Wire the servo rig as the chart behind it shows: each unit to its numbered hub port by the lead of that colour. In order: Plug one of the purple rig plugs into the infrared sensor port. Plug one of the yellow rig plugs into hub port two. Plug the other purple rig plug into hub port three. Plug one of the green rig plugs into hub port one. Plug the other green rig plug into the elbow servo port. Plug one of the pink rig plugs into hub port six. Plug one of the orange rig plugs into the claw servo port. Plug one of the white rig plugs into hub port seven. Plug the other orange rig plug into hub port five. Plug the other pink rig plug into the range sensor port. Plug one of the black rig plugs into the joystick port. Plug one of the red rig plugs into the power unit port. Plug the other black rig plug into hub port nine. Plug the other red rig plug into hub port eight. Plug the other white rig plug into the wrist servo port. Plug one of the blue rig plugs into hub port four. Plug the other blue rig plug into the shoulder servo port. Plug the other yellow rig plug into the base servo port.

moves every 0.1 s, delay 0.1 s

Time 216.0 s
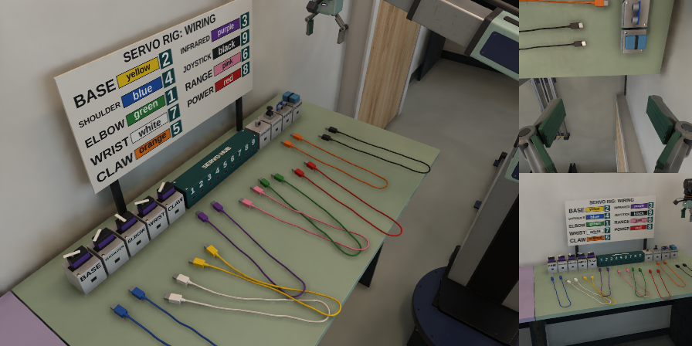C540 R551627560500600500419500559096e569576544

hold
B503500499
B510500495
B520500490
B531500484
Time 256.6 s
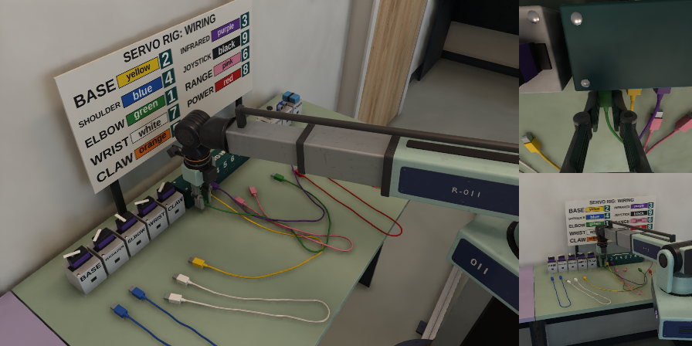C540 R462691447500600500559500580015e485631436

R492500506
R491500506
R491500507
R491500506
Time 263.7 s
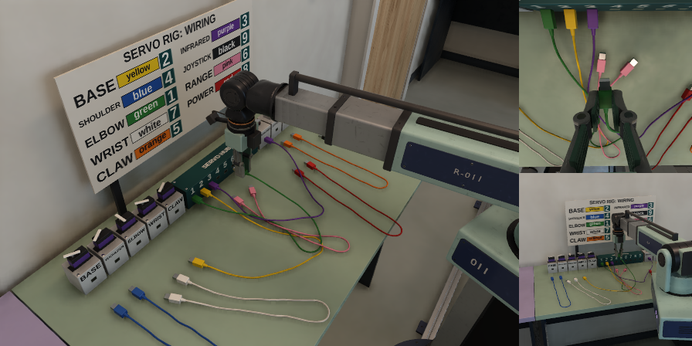C540 R487670452501600501556499583015e510612440

R454500456
R453500456500501500500
R453500456
R453500456500501500500
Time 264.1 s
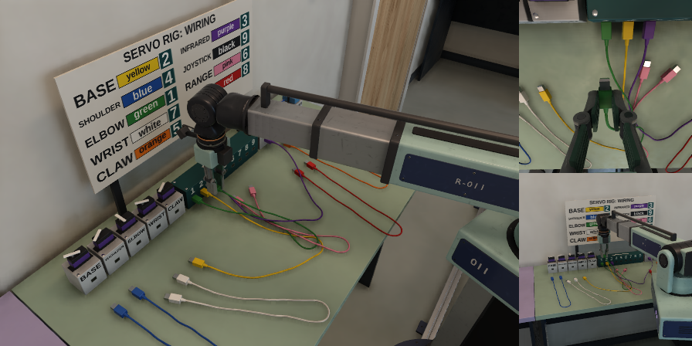C540 R471670436500600500558500582015e496612428

R454500456
R454502456
R453505457499501500500
R454512459
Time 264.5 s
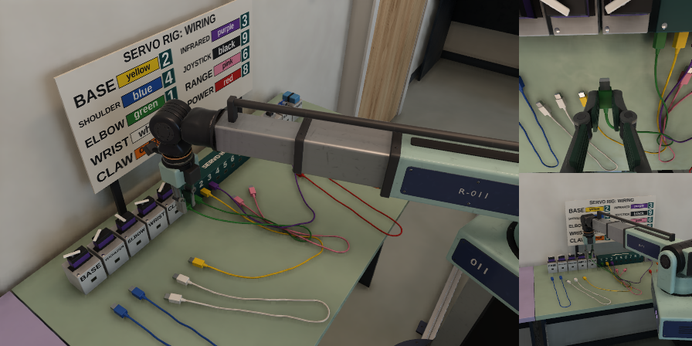C540 R454670421500600500558499581015e480612415

R455521462
R462534470500501501500
R469543479
R480544490
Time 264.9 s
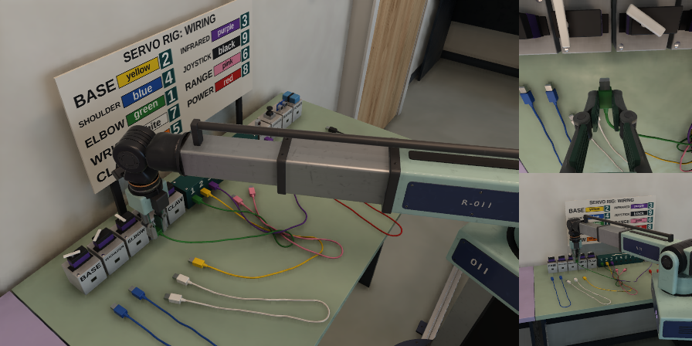C540 R439678408501600500559499581015e465618403

R488538496
R495524500
hold
hold
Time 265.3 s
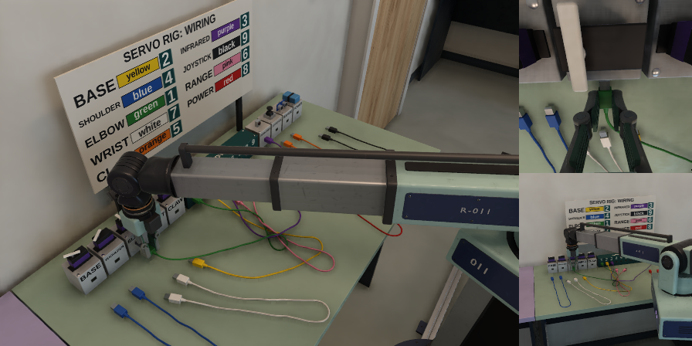C540 R435691406500600500559500581015e459630401

hold
R497500502
R495500504
R493500505
R493500505
